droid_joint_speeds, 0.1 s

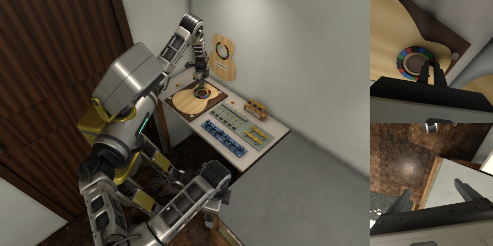R joints 106 45 -90 103 -76 99 -121, 428 -183 221, 0 0 -100, 0 100 0, 110. L joints -34 141 -63 107 35 24 64, 170 591 42, 0 8 -100, 27 96 7, 13. Torso joints 354. Base. Camera 476 -446 950, -26 60 -76, 95 31 -8

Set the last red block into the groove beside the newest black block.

[0.00, -0.01, 0.00, -0.01, 0.00, 0.00, 0.00, 0.00, -0.29, 0.01, 0.19, -0.17, 0.19, 0.07, 0.48, 1.00, 0.000, 0.000, 0.000, 0.00]
